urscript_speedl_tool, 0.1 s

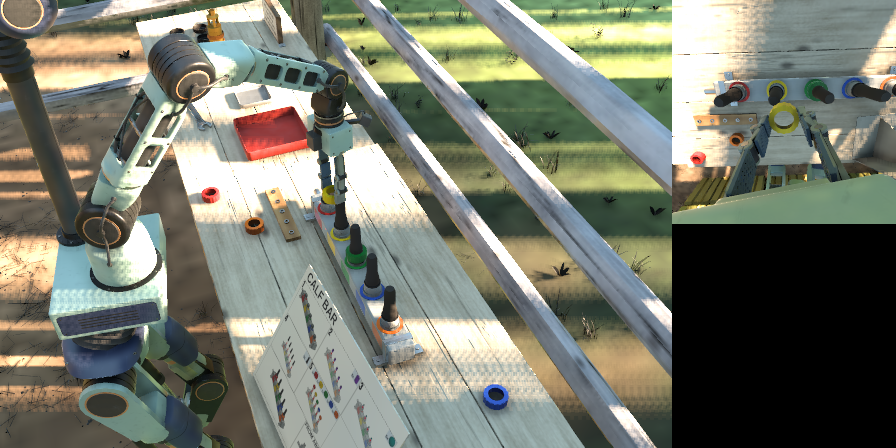R -59 1049 1336, -1 100 -1, 53 0 -85, 47. Base. Camera 1268, -3 65 76, 100 5 0

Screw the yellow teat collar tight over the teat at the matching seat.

speedl(in_tool([0.044, -0.010, 0.016, -0.01, 0.02, -0.18]), a=5)
rq_move(177)
set_base([0.000, 0.000, 0.00])
